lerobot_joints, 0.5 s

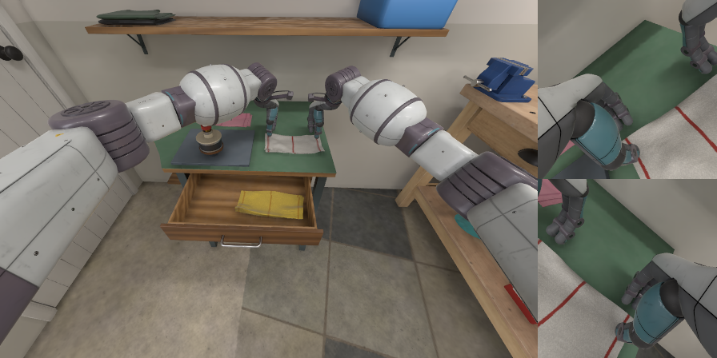R joints 105 28 -61 66 53 -69 23, 996 -172 777, -9 -2 -100, 98 16 -9, 34, tips 21 31 153, 30 85 154, 6 86 154. L joints 117 18 -85 60 61 -63 41, 1004 21 779, -8 1 -100, -99 11 8, 35, tips 21 -30 153, 29 -86 155, 6 -86 155. Torso joints 287. Base. Head 2 46. Camera 256 3 1238, 69 2 -72, 3 -100 0
{"right_j1.pos": 105.1, "right_j2.pos": 27.8, "right_j3.pos": -61.1, "right_j4.pos": 65.6, "right_j5.pos": 53.1, "right_j6.pos": -69.2, "right_j7.pos": 23.0, "right_grip.pos": 29, "right_thumb_x.pos": 21.2, "right_thumb_y.pos": 31.0, "right_thumb_z.pos": 153.2, "right_index_x.pos": 30.0, "right_index_y.pos": 85.4, "right_index_z.pos": 154.4, "right_middle_x.pos": 5.8, "right_middle_y.pos": 85.6, "right_middle_z.pos": 154.4, "left_j1.pos": 117.3, "left_j2.pos": 17.7, "left_j3.pos": -84.7, "left_j4.pos": 60.3, "left_j5.pos": 61.1, "left_j6.pos": -62.7, "left_j7.pos": 41.1, "left_grip.pos": 30, "left_thumb_x.pos": 21.1, "left_thumb_y.pos": -30.2, "left_thumb_z.pos": 153.2, "left_index_x.pos": 29.5, "left_index_y.pos": -85.8, "left_index_z.pos": 154.7, "left_middle_x.pos": 5.9, "left_middle_y.pos": -85.9, "left_middle_z.pos": 154.7, "t1.pos": 287.4, "forward.pos": 0.0, "left.pos": 0.0, "turn_left.pos": 0.0, "pan.pos": 2.0, "tilt.pos": 46.0}

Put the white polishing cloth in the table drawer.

{"right_j1.pos": 104.5, "right_j2.pos": 27.7, "right_j3.pos": -61.1, "right_j4.pos": 65.4, "right_j5.pos": 52.7, "right_j6.pos": -68.6, "right_j7.pos": 23.0, "right_grip.pos": 29, "right_thumb_x.pos": 21.1, "right_thumb_y.pos": 31.0, "right_thumb_z.pos": 153.2, "right_index_x.pos": 30.0, "right_index_y.pos": 85.9, "right_index_z.pos": 154.4, "right_middle_x.pos": 5.8, "right_middle_y.pos": 86.1, "right_middle_z.pos": 154.4, "left_j1.pos": 116.7, "left_j2.pos": 17.6, "left_j3.pos": -84.8, "left_j4.pos": 60.3, "left_j5.pos": 60.5, "left_j6.pos": -62.3, "left_j7.pos": 41.5, "left_grip.pos": 30, "left_thumb_x.pos": 21.0, "left_thumb_y.pos": -30.4, "left_thumb_z.pos": 153.2, "left_index_x.pos": 30.0, "left_index_y.pos": -85.5, "left_index_z.pos": 154.6, "left_middle_x.pos": 5.9, "left_middle_y.pos": -86.1, "left_middle_z.pos": 154.7, "t1.pos": 287.3, "forward.pos": 0.1, "left.pos": 0.0, "turn_left.pos": 0.0, "pan.pos": 2.0, "tilt.pos": 46.0}
